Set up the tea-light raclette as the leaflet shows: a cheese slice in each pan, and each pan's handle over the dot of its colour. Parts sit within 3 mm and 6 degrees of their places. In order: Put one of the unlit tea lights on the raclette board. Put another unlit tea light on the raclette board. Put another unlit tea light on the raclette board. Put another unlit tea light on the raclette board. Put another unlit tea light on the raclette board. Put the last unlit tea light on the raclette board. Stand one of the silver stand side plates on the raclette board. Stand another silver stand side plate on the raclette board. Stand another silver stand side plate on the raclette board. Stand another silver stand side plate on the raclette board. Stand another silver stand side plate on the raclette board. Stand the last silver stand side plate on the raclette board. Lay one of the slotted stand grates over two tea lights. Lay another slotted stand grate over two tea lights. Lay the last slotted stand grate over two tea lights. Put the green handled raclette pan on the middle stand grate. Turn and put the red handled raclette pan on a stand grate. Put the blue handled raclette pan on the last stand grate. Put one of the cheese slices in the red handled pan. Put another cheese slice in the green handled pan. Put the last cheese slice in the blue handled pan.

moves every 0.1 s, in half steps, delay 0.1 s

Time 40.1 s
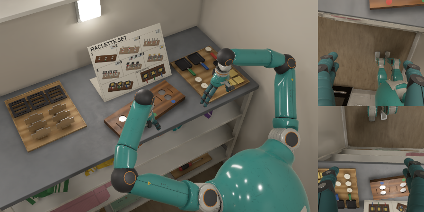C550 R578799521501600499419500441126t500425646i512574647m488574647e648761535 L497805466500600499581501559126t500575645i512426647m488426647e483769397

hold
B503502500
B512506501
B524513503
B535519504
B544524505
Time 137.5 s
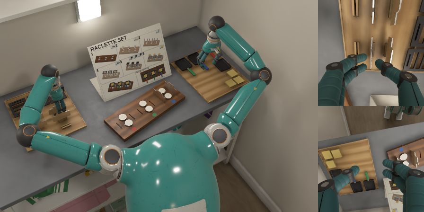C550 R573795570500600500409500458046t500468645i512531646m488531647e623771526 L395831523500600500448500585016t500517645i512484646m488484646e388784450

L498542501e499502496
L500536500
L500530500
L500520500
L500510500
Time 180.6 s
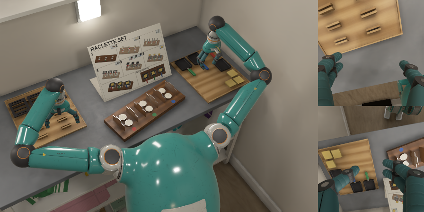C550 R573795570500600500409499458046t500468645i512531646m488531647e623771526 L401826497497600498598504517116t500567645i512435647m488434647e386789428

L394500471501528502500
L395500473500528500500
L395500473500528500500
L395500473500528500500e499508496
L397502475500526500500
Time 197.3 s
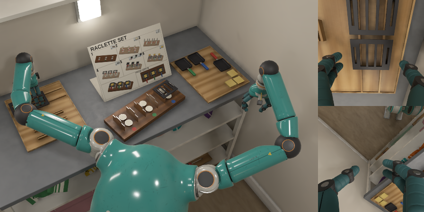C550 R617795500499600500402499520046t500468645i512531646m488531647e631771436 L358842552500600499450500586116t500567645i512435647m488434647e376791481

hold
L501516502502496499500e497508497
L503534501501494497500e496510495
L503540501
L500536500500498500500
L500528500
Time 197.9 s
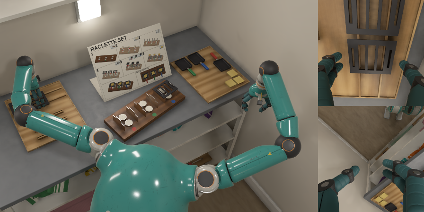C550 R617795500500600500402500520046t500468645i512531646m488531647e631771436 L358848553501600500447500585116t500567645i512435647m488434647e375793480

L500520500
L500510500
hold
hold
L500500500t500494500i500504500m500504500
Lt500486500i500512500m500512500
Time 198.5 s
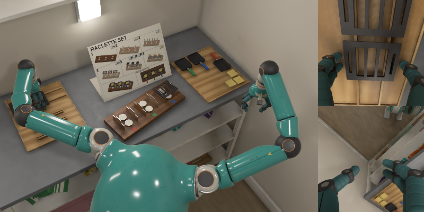C550 R617795500499600500402500520046t500468645i512531646m488531647e631771436 L358852553500600500447500585115t500567645i512435647m488434647e375793480

Li500512500m500512500
Lt500494500i500512500m500512500
Lt500500501i500502501m500502501
Lt500490503i500507502m500506502
Lt500480503i500512502m500511502
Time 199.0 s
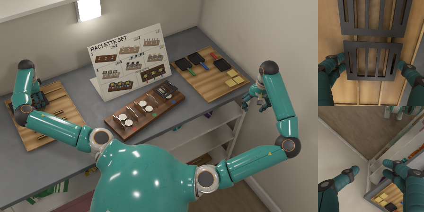C550 R617795500499600500402500520046t500468645i512531646m488531647e631771436 L358852553500600500447500585101t500561645i512443647m488443647e375793480

Lt500479501i500514501m500514501
Lt500478500i500517500m500517500
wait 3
L500498500
L500478500500502500500
L502454499500504500500
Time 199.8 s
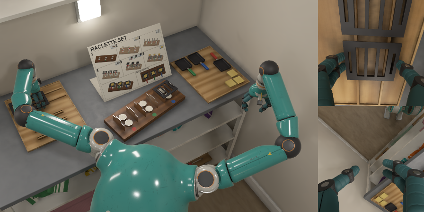C550 R617795500499600500402500520046t500468645i512531646m488531647e631771436 L358852553500600500447500585098t500559646i512444647m488444647e375793480

L512428498500512500500
L527412498500520500500e501498504
L550414498500526500500e501500504
L575428497500528500500e501498504
L593454495498530501500e502498499
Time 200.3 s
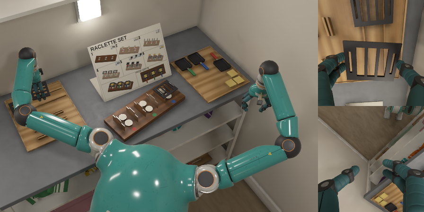C550 R617795500500600500402500520046t500468645i512531646m488531647e631771436 L366831552500600501462500592098t500559646i512444647m488444647e376792480

L603476494500530500500e501500502
L609490494500528500500e502500506
L611496493499528498500e504498511
L611500493497530499500e507498521
L611500493499530498500
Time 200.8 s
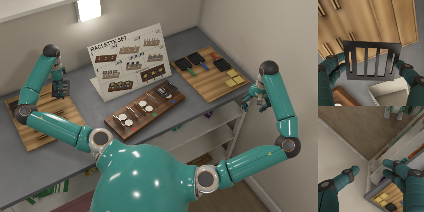C550 R617795500500600500402500520046t500468645i512531646m488531647e631771436 L395826551500600501489499599098t500559646i512444647m488444647e376791481

L611500493499530498500
L611500493499530498500
L611500493499530498500
L611500493500528500500
L611500493500528500500
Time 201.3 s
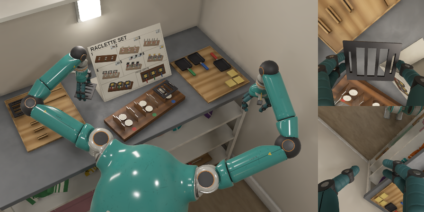C550 R617795500500600500402500520046t500468645i512531646m488531647e631771436 L426826549500600500517500598098t500559646i512444647m488444647e380789491

L611500493499530498500
L609500494499530498500
L611500493499530498500e553482565
L611500493500530500500e561478564
L611498493500530500500e567482564
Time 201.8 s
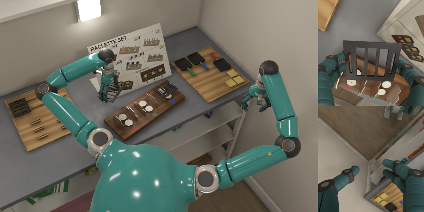C550 R617795500500600500402500520046t500468645i512531646m488531647e631771436 L456826547500600500544500590098t500559646i512444647m488444647e392786509

L609500492499528498500e572486561
L609500494499528498500e577486557
L605504493500528500500
L597510494500526500500
L580518495501520497500
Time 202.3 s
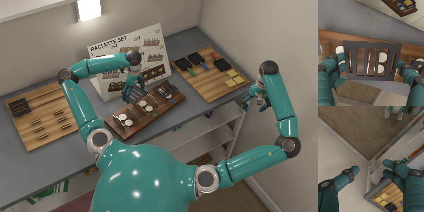C550 R617795500500600500402500520046t500468645i512531646m488531647e631771436 L486827545499600500567501575098t500559646i512444647m488444647e413782525

L560524497501516497500
L535528499
L515528499
L504518499500500500500
L500506500
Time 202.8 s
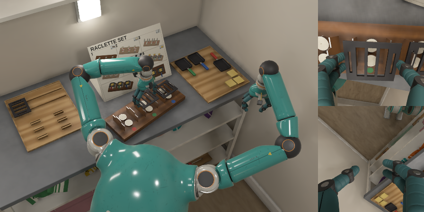C550 R617795500500600500402500520046t500468645i512531646m488531647e631771436 L497834545500600500573500568098t500559646i512444647m488444647e424784532

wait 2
L500500500
L502502499
L502504499
L501508497
L499510498
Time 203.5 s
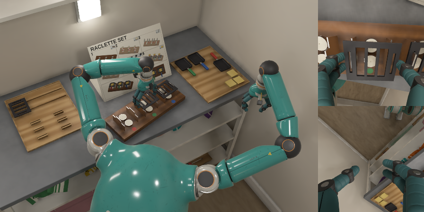C550 R617795500499600500402500520046t500468645i512531646m488531647e631771436 L497835545500600500573500568098t500559646i512444647m488444647e424784532

L500510500
L500510500499498498500
L500510500497500497500
L498510501497500497500
L501510502
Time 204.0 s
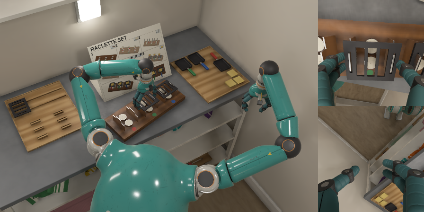C550 R617795500499600500402500520046t500468645i512531646m488531647e631771436 L497838544501600499573500568098t500559646i512444647m488444647e423786532

L500510500
L500508500
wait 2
Lt500485501i500512501m500512501
Lt500496501i500503501m500503501
Lt500501500i500499500m500499500
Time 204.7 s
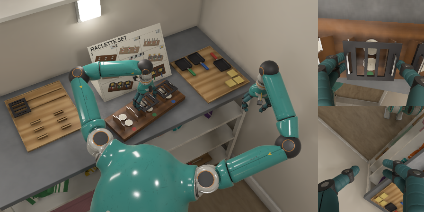C550 R617795500499600500402500520046t500468645i512531646m488531647e631771436 L497840545502600499573499568100t500560646i512443647m488443647e423787532

Lt500502500i500498500m500498500
Lt500503500i500497500m500497500
L500502500t500504500i500496500m500496500
Lt500505500i500493500m500494500
Li500495500m500495500
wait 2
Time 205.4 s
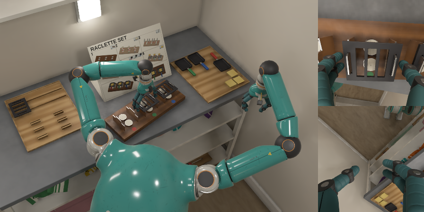C550 R617795500499600500402500520046t500468645i512531646m488531647e631771436 L497840545502600499573499568115t500567646i512435647m488436647e423787532

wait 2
L500494500
L500476500e498484494
L494458500t500499500
L466450498500494500500
L436454498500486500500
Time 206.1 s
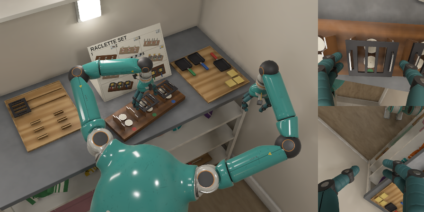C550 R617795500499600500402500520046t500468645i512531646m488531647e631771436 L497835545502600499573499568115t500567646i512435647m488435647e423784531

L413468497500480500500
L400484497500476500500
L394494497498474501500
L394500497498474501500
L396500498501474502500
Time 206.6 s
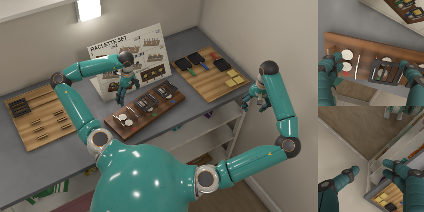C550 R617795500499600500402499520046t500468645i512531646m488531647e631771436 L474828544503600499559499581114t500566646i512435647m488435647e403784519

L394500499501474502500
L394500499498476501500
L394500497498476501500
L396500496501474502500
L396500498501474502500
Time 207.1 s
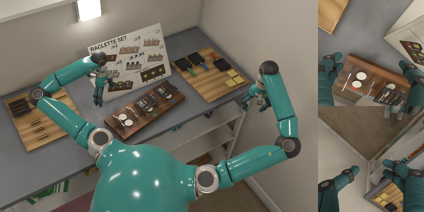C550 R617795500499600500402499520046t500468645i512531646m488531647e631771436 L444828543503600499537499593114t500566646i512435647m488435647e385788500

L394500499501474502500e466518435
L394500499501474502500
L394500499499474503500
L394502497499474503500
L394500497501476502500
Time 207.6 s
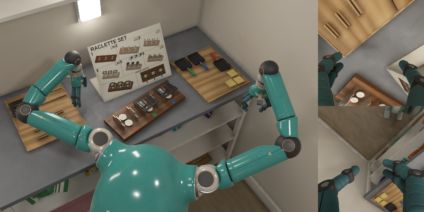C550 R617795500499600500402499520046t500468645i512531646m488531647e631771436 L415828542502600500513500599114t500566646i512435647m488435647e376791482

L394500497500474500500
L394500499500474500500
L394500499501474502500e500484466
L394500499501474502500e502480474
L396500496499474503500e502488487
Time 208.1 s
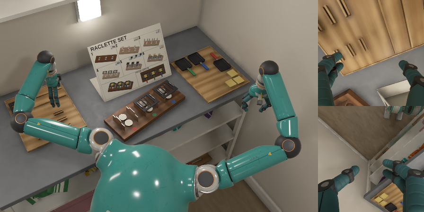C550 R617795500499600500402499520046t500468645i512531646m488531647e631771436 L386828541502600500489500599114t500566646i512435647m488435647e374790470

L394500499501476502500e501496497
L394502497501474502500e501498504
L396506496501474502500e502496512
L396510498501474502500e502500520
L408524501499476503500
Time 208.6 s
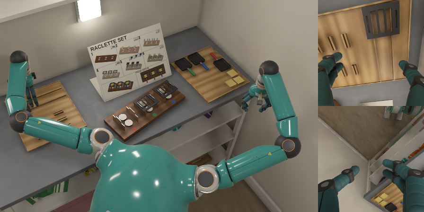C550 R617795500499600500402499520046t500468645i512531646m488531647e631771436 L357828540502600501465500594114t500566646i512435647m488435647e375789470

L422536500499480503500
L446546501501484502500
L466548500501486502500
L484542501
L494532500501496502500
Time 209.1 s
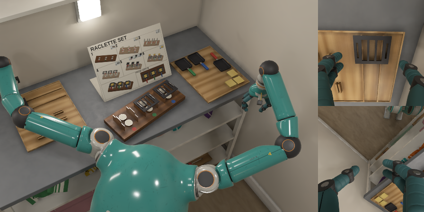C550 R617795500499600500402500520046t500468645i512531646m488531647e631771436 L339838540501600500449500586114t500566646i512435647m488435647e375790476

L500516500
hold
hold
L500516500
L500532500498500501500
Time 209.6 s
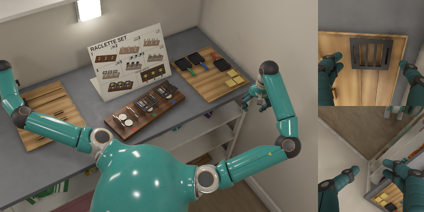C550 R617795500499600500402499520046t500468645i512531646m488531647e631771436 L338842540500600500447500585114t500566646i512435647m488435647e375790475

L500536500e497512499
L501534502
L500528500
L500520500
L501512497
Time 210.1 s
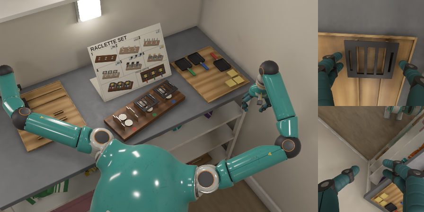C550 R617795500499600500402500520046t500468645i512531646m488531647e631771436 L338851540500600500447500585114t500566646i512435647m488435647e375792475

L500504500
hold
hold
Lt500496500i500504500m500504500
Lt500488500i500512500m500511500
Lm500511500
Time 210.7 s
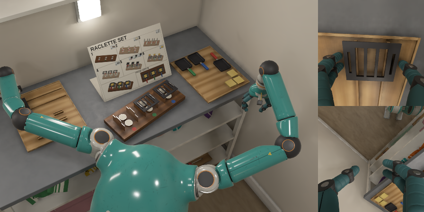C550 R617795500499600500402500520046t500468645i512531646m488531647e631771436 L338852540500600500447500585110t500564646i512437647m488437647e375792475

Lt500492500i500511500m500511500
Lt500500501i500502501m500501501
Lt500491502i500507501m500506501
Lt500481502i500512501m500512501
Lt500479501i500514501m500514501
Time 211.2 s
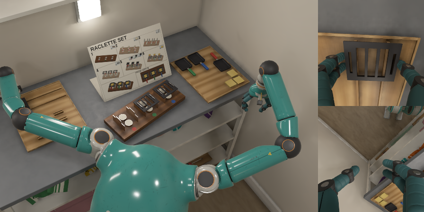C550 R617795500499600500402500520046t500468645i512531646m488531647e631771436 L338852540500600500447500585100t500560646i512443647m488443647e375792475

Lt500477500i500518500m500517500
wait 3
L500496500
L500478500500502500500
L502456499500506500500
L512432498500516500500
L525418498500526500500
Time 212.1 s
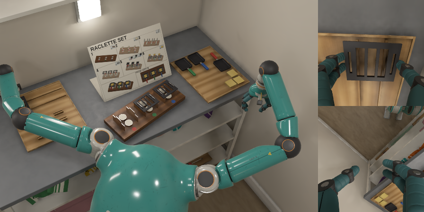C550 R617795500500600500402500520046t500468645i512531646m488531647e631771436 L338847540500600500449500586098t500559646i512444647m488444647e375791475

L543422497500532500500e499492485
L561434495500534500500e497498478
L578454494500536500500e498498473
L590472494500538500500e498500473
L597486494500538500500e496502476
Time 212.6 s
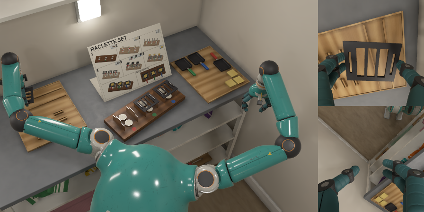C550 R617795500500600500402500520046t500468645i512531646m488531647e631771436 L352829539500600500476500597098t500559646i512444647m488444647e375789470

L599496493499538498500e496502482
L599500493499536498500e498504488
L599502493499536498500e499504496
L599500495499538498500e499504504
L599500495499538498500e500502513
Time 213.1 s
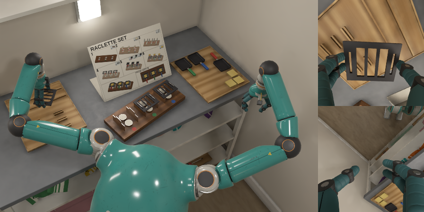C550 R617795500500600500402500520046t500468645i512531646m488531647e631771436 L378827537499600500512500599098t500559646i512444647m488444647e374790465

L599500493499538498500e502502518
L599500493499536498500e502502525
L597500494499536498500e504500532
L599500493499538498500e506498538
L599500493499538498500e509498546
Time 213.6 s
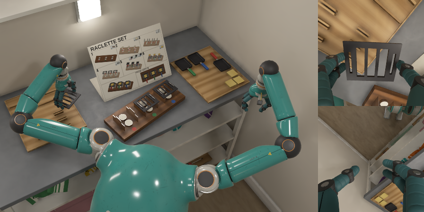C550 R617795500500600500402500520046t500468645i512531646m488531647e631771436 L405827535499600500546500589098t500559646i512444647m488444647e374790471

L599498493499536498500e511496553
L597500494500536500500
L597500494500538500500
L599500493499538498500
L599500493499536498500
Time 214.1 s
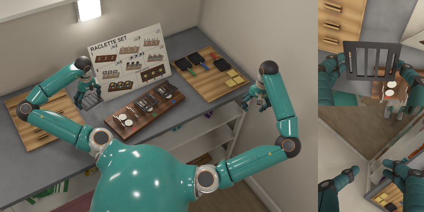C550 R617795500500600500402500520046t500468645i512531646m488531647e631771436 L432827533499600500574500567098t500559646i512444647m488444647e378788486

L597500494499536498500
L597498494499538498500
L597498494500538500500
L597500494500536500500
L597500494499536498500e569488570
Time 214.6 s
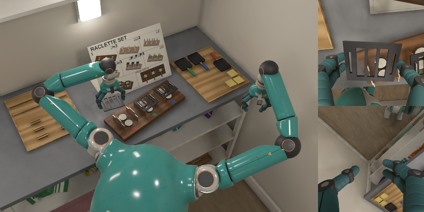C550 R617795500500600500402500520046t500468645i512531646m488531647e631771436 L459827532499600500593500537098t500559646i512444647m488444647e391787508

L599500493499538498500
L597498494500536500500
L597500494500536500500
L597500494501538497500
L596500492501538497500e591494542
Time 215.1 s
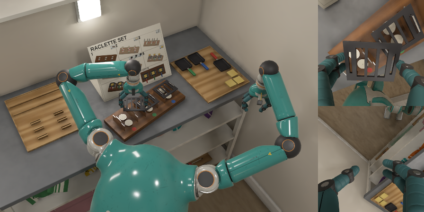C550 R617795500500600500402500520046t500468645i512531646m488531647e631771436 L486827530499600500600501503098t500559646i512444647m488444647e413784527

L597500494500536500500e593492535
L597500494500536500500
L586500493499532498500
L574498495501526497500
L559498495501520497500
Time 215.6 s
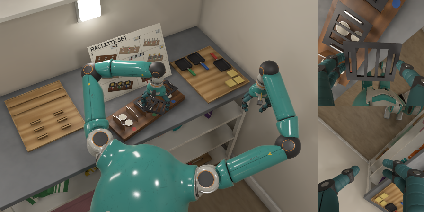C550 R617795500500600500402500520046t500468645i512531646m488531647e631771436 L511827528500600500595500469098t500559646i512444647m488444647e439784536

L543500497500512500500
L525500498
hold
L498500501501500497500
hold
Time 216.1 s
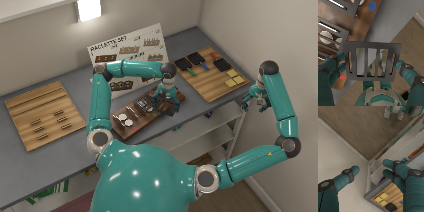C550 R617795500500600500402500520046t500468645i512531646m488531647e631771436 L522827528499600500592500460098t500559646i512444647m488444647e449784537

hold
hold
B501498505
B502494512
B503491521
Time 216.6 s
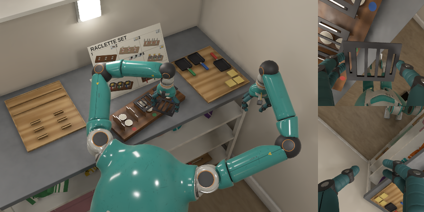C550 R617795501500600500402500519046t500468645i512531646m488531647e632771436 L521827528501600500592500460098t500559646i512444647m488444647e448784537

B504487529
B506483537
B507480545
B508477552
B509475558
